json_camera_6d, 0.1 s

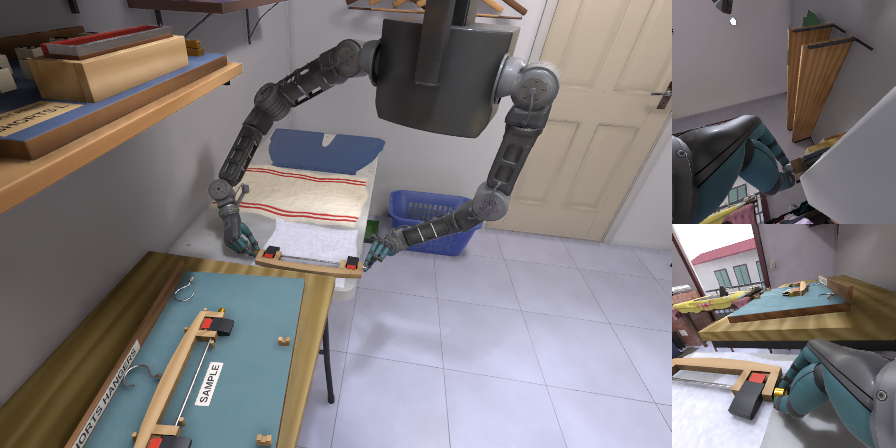R -257 86 1183, 63 71 33, -19 55 -81, 2, tips 15 35 124, 16 60 126, 7 44 63, -10 42 56. L 95 128 1150, -56 69 -45, 3 56 83, 4, tips 15 -33 124, 16 -59 126, 7 -45 62, -10 -43 55. Base. Camera 1500, 4 -83 -56
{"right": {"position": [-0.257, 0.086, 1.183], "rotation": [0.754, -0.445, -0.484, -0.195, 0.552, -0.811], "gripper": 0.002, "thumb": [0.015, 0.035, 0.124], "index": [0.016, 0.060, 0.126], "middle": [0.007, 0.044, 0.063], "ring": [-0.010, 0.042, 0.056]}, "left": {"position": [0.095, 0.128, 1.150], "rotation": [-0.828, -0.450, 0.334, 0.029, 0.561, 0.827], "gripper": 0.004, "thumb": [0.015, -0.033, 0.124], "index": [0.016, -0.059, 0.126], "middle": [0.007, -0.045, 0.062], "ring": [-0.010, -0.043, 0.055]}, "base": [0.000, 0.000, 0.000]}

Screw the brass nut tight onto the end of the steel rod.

{"right": {"position": [-0.257, 0.086, 1.183], "rotation": [0.753, -0.446, -0.484, -0.194, 0.552, -0.811], "gripper": 0.000, "thumb": [0.016, 0.046, 0.120], "index": [0.017, 0.048, 0.122], "middle": [0.007, 0.044, 0.063], "ring": [-0.010, 0.042, 0.056]}, "left": {"position": [0.095, 0.129, 1.150], "rotation": [-0.829, -0.437, 0.349, 0.026, 0.592, 0.805], "gripper": 0.000, "thumb": [0.016, -0.046, 0.121], "index": [0.018, -0.048, 0.122], "middle": [0.007, -0.045, 0.062], "ring": [-0.010, -0.043, 0.055]}, "base": [0.000, 0.000, 0.000]}
